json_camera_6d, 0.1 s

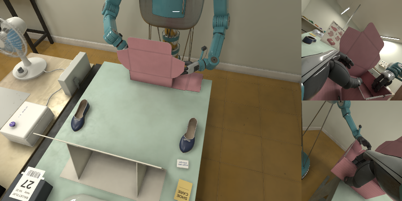R -75 -221 1233, 19 65 73, 94 11 -33, 29, tips 15 26 124, 21 69 125, 4 70 125. L 130 -190 1144, -95 -14 28, 31 -62 72, 48, tips 20 -18 124, 21 -81 125, 5 -81 125. Base. Camera 850, -3 -63 -78
{"right": {"position": [-0.075, -0.221, 1.233], "rotation": [0.295, -0.748, 0.594, 0.937, 0.106, -0.332], "gripper": 0.029, "thumb": [0.015, 0.026, 0.124], "index": [0.021, 0.069, 0.125], "middle": [0.004, 0.070, 0.125]}, "left": {"position": [0.130, -0.190, 1.144], "rotation": [-0.071, -0.770, -0.633, 0.306, -0.621, 0.721], "gripper": 0.048, "thumb": [0.020, -0.018, 0.124], "index": [0.021, -0.081, 0.125], "middle": [0.005, -0.081, 0.125]}, "base": [0.000, 0.000, 0.000]}

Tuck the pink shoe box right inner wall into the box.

{"right": {"position": [-0.074, -0.215, 1.241], "rotation": [0.295, -0.748, 0.595, 0.953, 0.186, -0.239], "gripper": 0.009, "thumb": [0.016, 0.035, 0.122], "index": [0.021, 0.064, 0.124], "middle": [0.004, 0.066, 0.124]}, "left": {"position": [0.130, -0.188, 1.147], "rotation": [-0.074, -0.771, -0.633, 0.309, -0.621, 0.720], "gripper": 0.052, "thumb": [0.015, -0.014, 0.124], "index": [0.021, -0.080, 0.125], "middle": [0.004, -0.079, 0.125]}, "base": [0.000, 0.000, 0.000]}
